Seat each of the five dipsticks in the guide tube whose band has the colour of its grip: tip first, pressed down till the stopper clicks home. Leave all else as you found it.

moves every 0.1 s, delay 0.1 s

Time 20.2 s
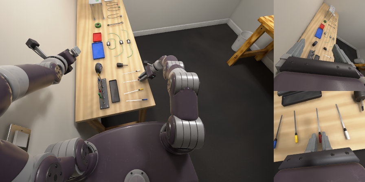C561 R503705387430571486481500598011e541622341 L421606351481551584588471537094e445534249

hold
R500499499500500500497
hold
R500499499500500500497
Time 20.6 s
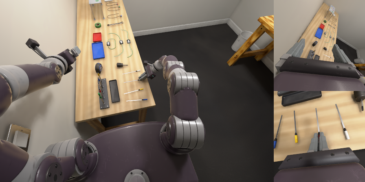C561 R503705387430570486481500598007e541622341 L421606351481551584588471537094e445534249

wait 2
R500490499
R499480498499502500500
R496463496494508498500
R492450493486515496500
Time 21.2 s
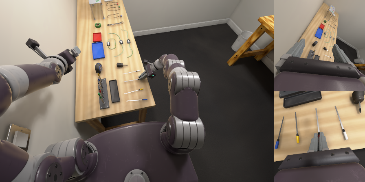C561 R503700386430570487483502599007e540613340 L421606351481551584588471537094e445534249

R487443488479523495500
R481442484474529494500
R477446481471531494500
R475451479470533494500
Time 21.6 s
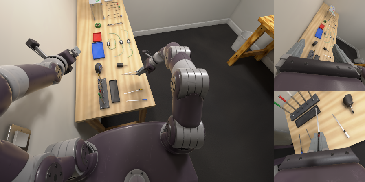C561 R497677381432572490519532593007e536588334 L421606351481551584588471537094e445534249

R473457478470534494500
R471461476470534495500
R470464475470534496500
R469467475469535496500
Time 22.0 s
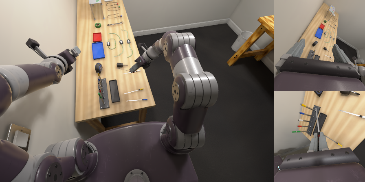C561 R485660372433574492560561552007e530570325 L421606351481551584588471537094e445534249

R469471475469535496500
R468474475470535497500
R468476476471534497500
R468478476471535498500
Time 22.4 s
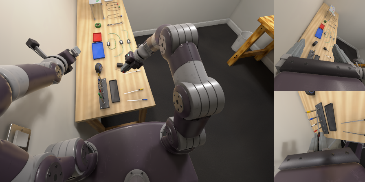C561 R472649362433574494574566487008e524559316 L421606352481551584588471537094e445534249

R468481475471535498500
R468482475470535498500
R468485477470534499500
R468488478471534500500
